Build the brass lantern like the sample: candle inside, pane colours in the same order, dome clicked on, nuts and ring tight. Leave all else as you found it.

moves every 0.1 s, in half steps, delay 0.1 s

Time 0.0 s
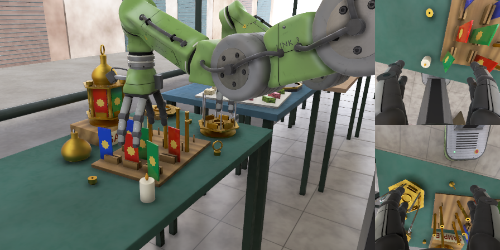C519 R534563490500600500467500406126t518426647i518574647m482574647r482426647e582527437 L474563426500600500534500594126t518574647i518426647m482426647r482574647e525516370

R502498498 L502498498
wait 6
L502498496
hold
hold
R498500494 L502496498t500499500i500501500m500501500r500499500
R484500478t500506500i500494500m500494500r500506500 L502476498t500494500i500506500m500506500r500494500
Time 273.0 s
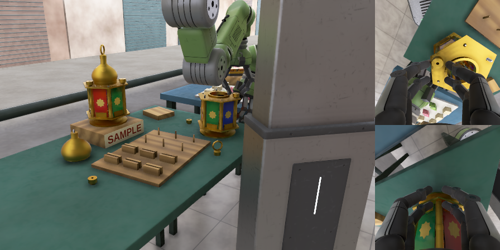C519 R547593540469593480555500417017t519483647i518517647m482517647r482483647e601527485 L542561525499599512401500488029t519523646i518477647m482477647r482523646e511530454

L486502492500380500500
L488502490498380500500
L492500488498380500500
R502512496 L494502486500380500500
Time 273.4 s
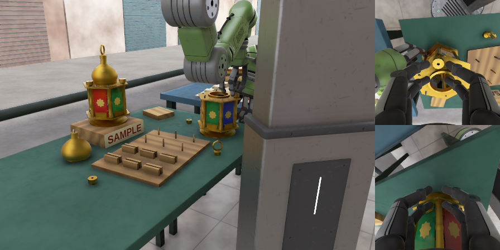C519 R547593540469593480555500417017t519483647i518517647m482517647r482483647e601527485 L539561523490599506446500416029t519523646i518477647m482477647r482523646e512529456

L496502486500392500500
L498502488500410500500
L500500492500442500500
L500500496500474500500
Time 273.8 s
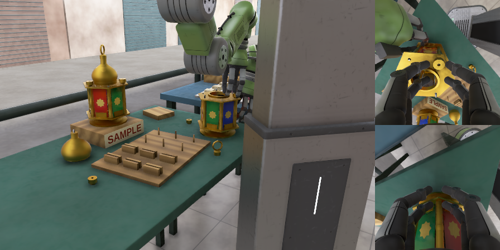C519 R547593540469593480555500417017t519483647i518517647m482517647r482483647e601527485 L538562520488599498516500401029t519523646i518477647m482477647r482523646e512523456

hold
hold
Rm500505503 Lt499497500i500504500m500504500r500497500
Lt499491500i500509500m500509500r500492500
L500502500t500489500i500511500m500511500r500489500
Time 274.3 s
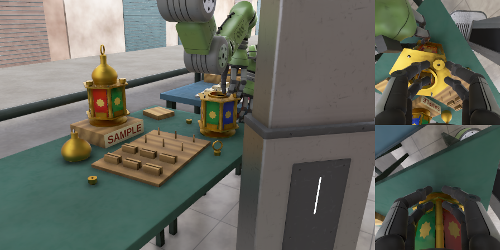C519 R547593540469593480555500417017t519483647i518517647m482517647r482483647e601527485 L538562520488599498522500402026t518521647i518479647m482479647r482522646e512522456

Lt500496498i500507497m500507497r500494498e498494498
Rm500505502 L498502502500506500500t500485493i500520490m500520490r500481491
L498504506500530500500t500473484i500537476m500533477r500467478
R502514496 L498502508500556500500t500467480i500543469m500536473r500463473
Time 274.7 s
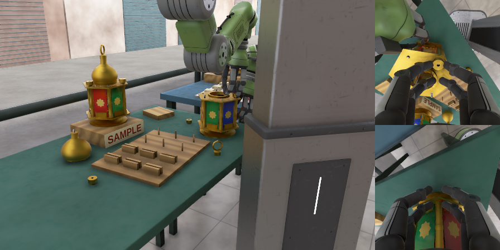C519 R547593540469593480555500417017t519483647i518517647m482516647r482484647e601526485 L538562520488599498518500402016t518518646i518485646m482494642r482507642e512522456

L500500510502572500500i500542470m500530478r500470478
L502498512502578500500t500466480i500544469m500531478r500468478
L502498512500580500500
L504500512500580500500
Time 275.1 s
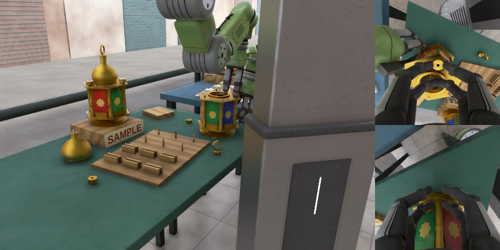C519 R547593540469593480555500417017t519483647i518517647m482517646r482484647e601526485 L538562522489599504466500406015t519516645i518485645m482496640r482506641e511522454

L506500510502580500500
L506498508502580500500
L508498508500580500500
L498500500500490500500
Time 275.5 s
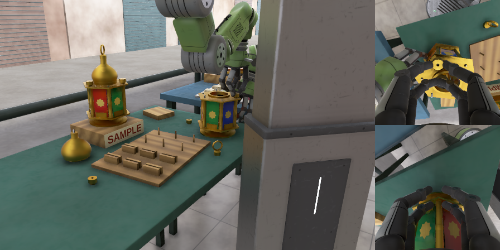C519 R547593540469593480555500417017t519483647i518517647m482517646r482484646e601526485 L540562524493599510420500440015t520516645i518485645m482496640r482505641e510522453

hold
Rr500499500 L498500498t498467481i501545468r500468477
hold
hold
L500500502500514500500
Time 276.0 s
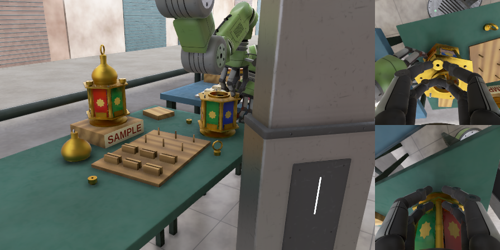C519 R547593540469593480555500417017t519483647i518517647m482516646r482484646e601526485 L539562524492599509427500431015t519516645i518485645m482496640r482505641e511522453

Rm500505503 L502500504500526500500
L502500504500532500500
L502500504500532500500
L502500502500520500500i501545468
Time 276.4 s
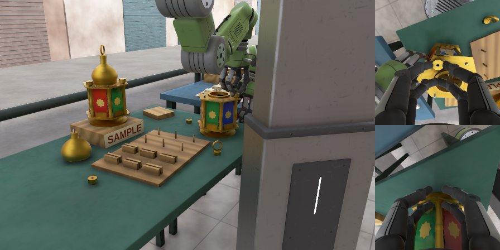C519 R547593540469593480555500417017t519483647i518517647m482516646r482483646e601526485 L540562524493599510418500443015t519516645i518485645m482496640r482505641e510522452

Li501545468
Li502545468
Rr500500501 Li502545468
Rm500506503 L500500500500506500500t498467481i502545468
L502500502500518500500i502545468
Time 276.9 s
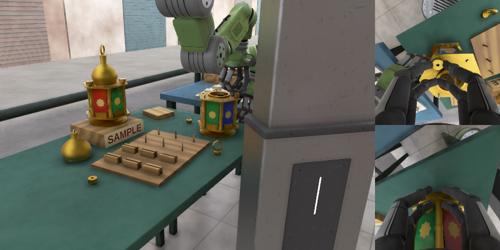C519 R547593540469593480555500417017t519483647i518517647m482516646r482483646e601526485 L540562524494599511414500449015t520516645i518485645m482496640r482505641e510522452

L504500502500530500500i502545468
L502500502500524500500i502545468
Li502545468
Li503545468
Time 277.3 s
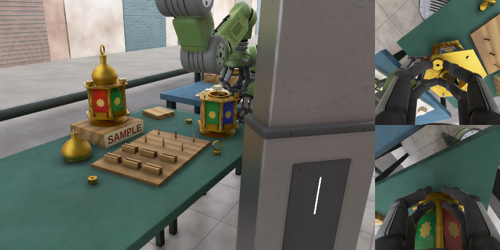C519 R547593540469593480555500417017t519483647i518517647m482517647r482484647e601526485 L541562525495599511408500462015t520516645i518485645m482496640r482505641e510521452

Li503545468
L500500500500504498500i503545468
L502500502500518498500i503545468
L502500502500530500500i503545468
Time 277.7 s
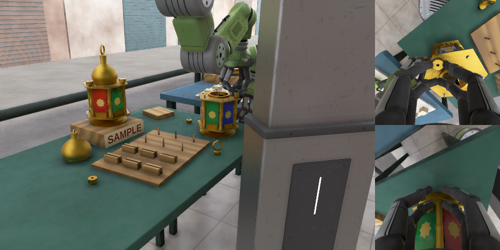C519 R547593540469593480555500416017t519483647i518517647m482517647r482484647e601526485 L541562525496599511407500464015t520516645i518485645m482496640r482505641e510522452

L502500502500524500500i503545468
Rr500499501 Li503546468
L500500500i503546468
Li504546467
L500500500500504500500i504546467
Rr500498500 L502500500500516500500i504546467
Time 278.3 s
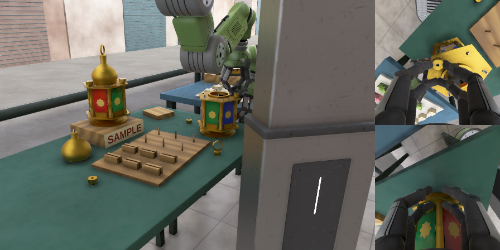C519 R547593540469593480555500416017t519483647i518517647m482517647r482484647e601526485 L541562525497599512403500475015t520516645i518484646m482496640r482505641e510521451

L504500502500528500500i504546467
L502500500500524500500i504546467
R502512496 Lt497467481i504546467
Li504546467
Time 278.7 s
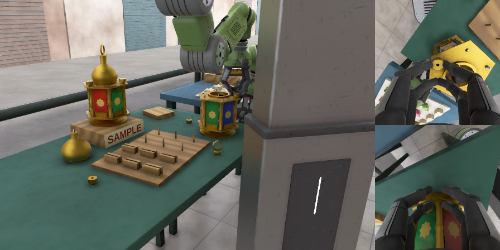C519 R547593540469593480555500417017t519483647i518517647m482516647r482483647e601526485 L542562525499599512401500487015t520516645i518484646m482496640r482505641e510521451

L500500500i505546467
L500500500500504500500i505546467
L502500502500516500500i505546467
L504500502500528500500i505546467
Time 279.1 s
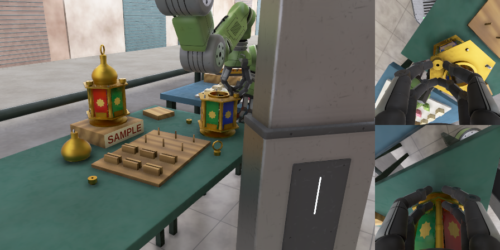C519 R547593540469593480555500417017t519483647i518517647m482516647r482483647e601526485 L542562525499599512401500489016t520516645i518484646m482496640r482505641e510521451

L502500500502522500500i505546467
Li505546467
Li505546467
Li505546467
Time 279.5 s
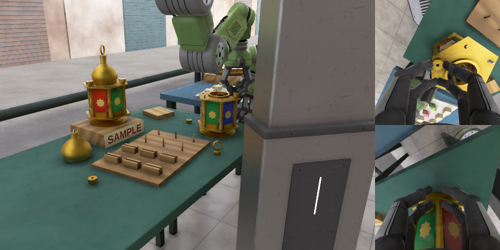C519 R547593540469593480555500417017t519483647i518517647m482516647r482483647e601526485 L542562525500599513400500499016t519516645i518484646m482496640r482505641e509521451

Rr500500501 L500500502500506500500i505546467
L502500502500516500500i505546467
L502500500500524500500i505546467
Rm500506502 L502500500500520500500i506546467
Rr500501500 Li506546466
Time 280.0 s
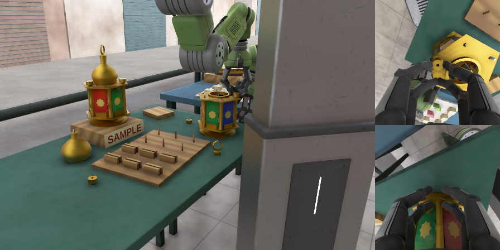C519 R547593540469593480555500417017t519483647i518517647m482517647r482483647e601526485 L543562525501599512400500508016t520516645i518484646m482496640r482505641e509521450

Li506547466
Lt498468482i506547466
R502514496 Li506546466
Lt499477489i503536479m500523486r500476486
L500498508t500493498i502512496m500508497r500492497
